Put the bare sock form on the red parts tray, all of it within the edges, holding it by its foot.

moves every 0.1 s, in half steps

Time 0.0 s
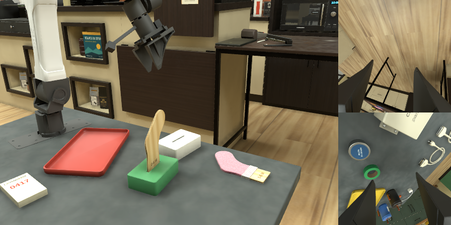C519 R365550269533590472594470516075 L487550469547588491457532584075

hold
L505498485498502496500
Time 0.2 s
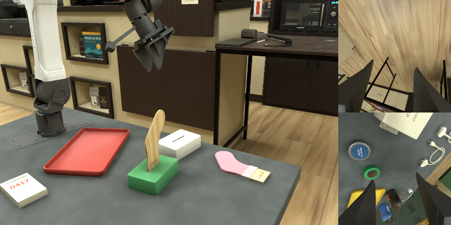C519 R365550269533590472594470516075 L487550469547588490457532584075

L513492465493506493500
L520486434489512485500
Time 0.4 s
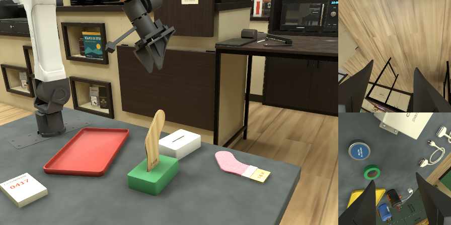C519 R365550269533590472594470516075 L489549465549586487460535584075

L525482407484518479500
L521482385482520476500
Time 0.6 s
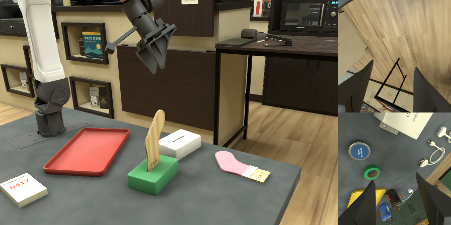C519 R365550269533590472594470516075 L491548456554582479468542585075

L514482376480520476500
L504486373480520476500
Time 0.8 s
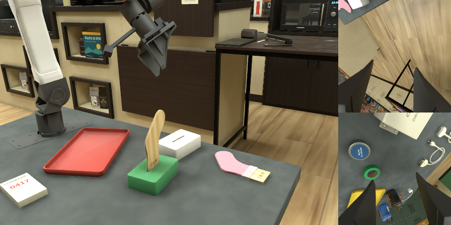C519 R365550269533590472594470516075 L493546444559576471477550584075

L496490372480522476493
L488496371480522476500
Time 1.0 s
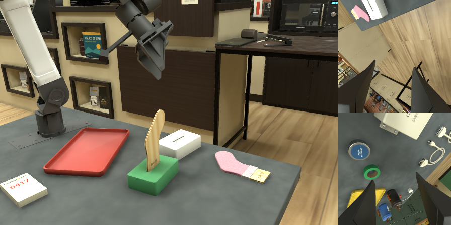C519 R365550269533590472594470516075 L493545432562568462488557582068

L482498371478520476500
L478500375478520476500
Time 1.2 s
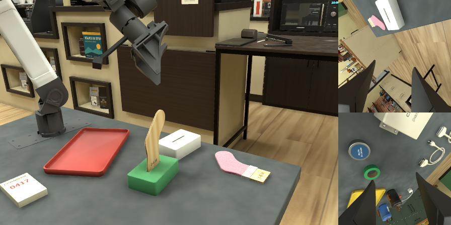C519 R365550269533590472594470516075 L491545421565560454497563578068

L474500374478522476500
L468504376478522476500
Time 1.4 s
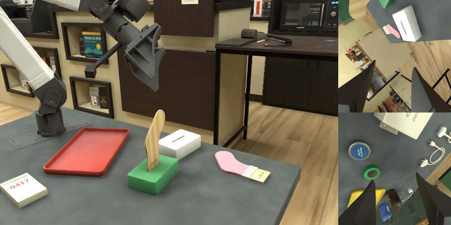C519 R365550269533590472594470516075 L489545409566552445509567574068

L464508377478522476500
L463510383477522474500
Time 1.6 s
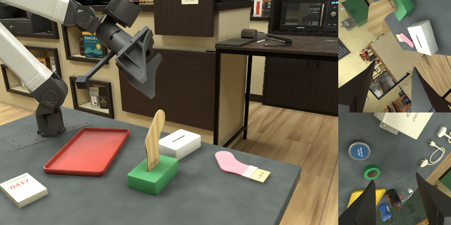C519 R365550269533590472594470516075 L486546398566542437519571568068

L464512391475524474500
L466512413478520478500
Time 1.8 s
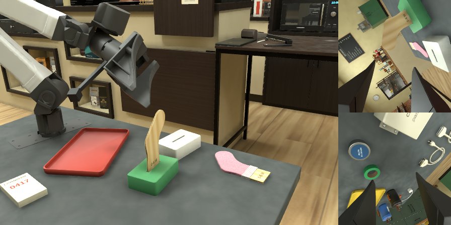C519 R365550269533590472594470516075 L483548388564531429531573560068

L472512434482516482500
L480508456487512487500
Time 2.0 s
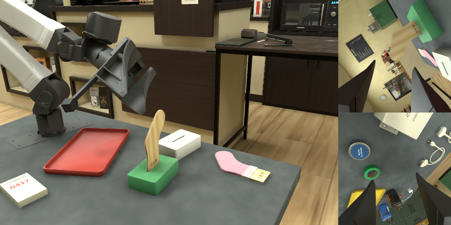C519 R365550269533590472594470516075 L481549382562524425538574555068

L485506471491508491500
L493506485495504494500
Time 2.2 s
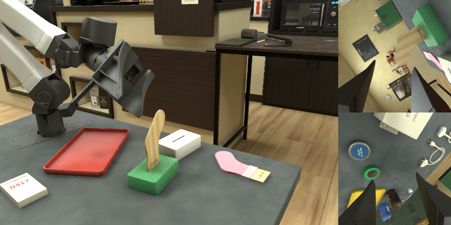C519 R365550269533590472594470516075 L480549380560520423542574552068

L495504494498502498500
L498504498
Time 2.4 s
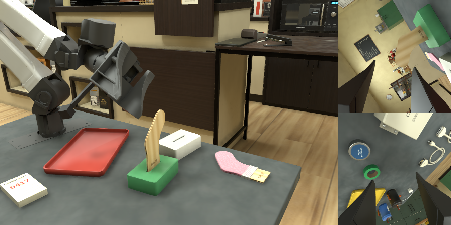C519 R365550269533590472594470516075 L479549379560519422543574552068

hold
hold
L515510491498494502500
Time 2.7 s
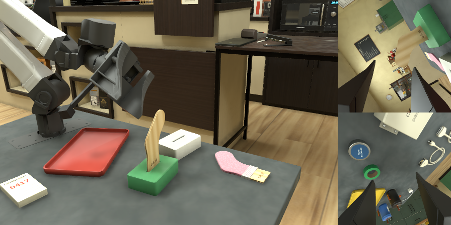C519 R365550269533590472594470516075 L480549379560519423543574552068

L542522474500484504492
L559528462500478504500
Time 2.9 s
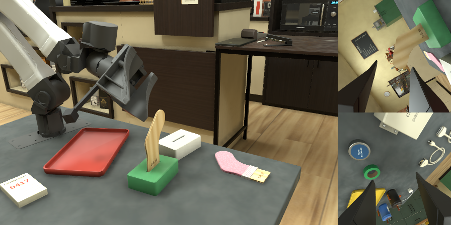C519 R365550269533590472594470516075 L484551377564520426538575554060

L559526460500476504490
L549516467500478502500
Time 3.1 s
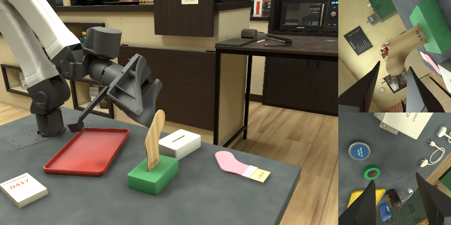C519 R365550269533590472594470516075 L489554373569522432533575557052

L536504475500486498500
L523498484500492498500
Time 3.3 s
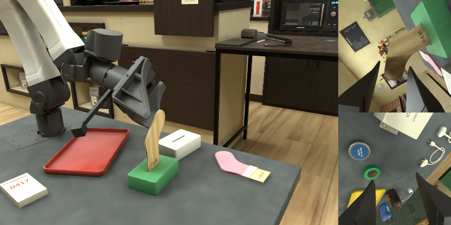C519 R365550269533590472594470516075 L492555371572522434531575559052

L511498493
hold
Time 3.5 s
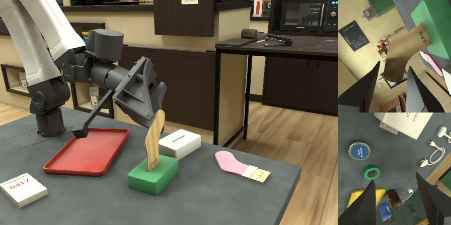C519 R365550269533590472594470516075 L493555371573523435530575559052

L504496498498500498460
L504496498498500498460
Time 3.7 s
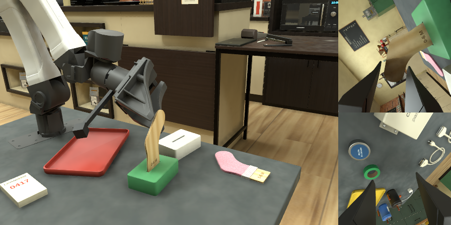C519 R365550269533590472594470516075 L493555371573522435530575559038

L502496496500500498460
L500496496500500500490
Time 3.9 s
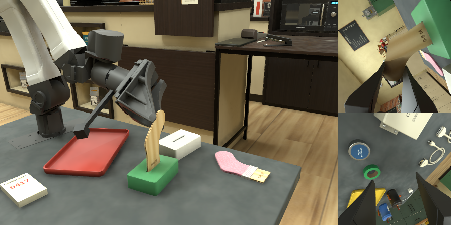C519 R365550269533590472594470516075 L493555371573522436530574560036

L500496498500500500490
L500490498498502500490
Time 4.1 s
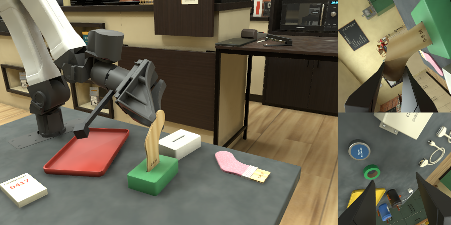C519 R365550269533590472594470516075 L493555371573522436530575560036

L500482498
L500470496
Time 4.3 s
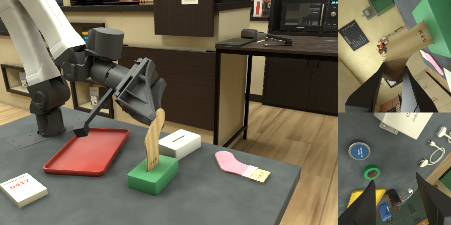C519 R365550269533590472594470516075 L493554371573522436530575560036

L499458494
L501452494
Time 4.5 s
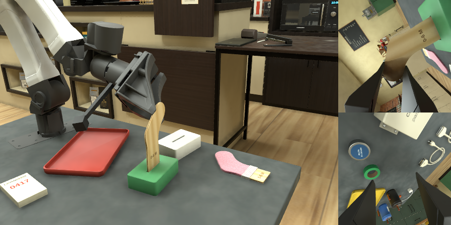C519 R365550269533590472594470516075 L493550371573522436530575560036

L502452498
L500462496
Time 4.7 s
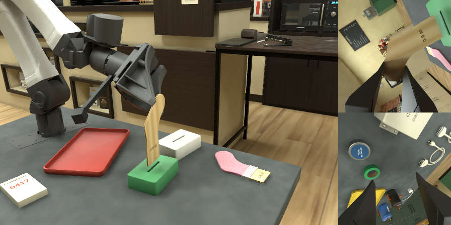C519 R365550269533590472594470516075 L493546371573522435530575559036

L500476496
hold
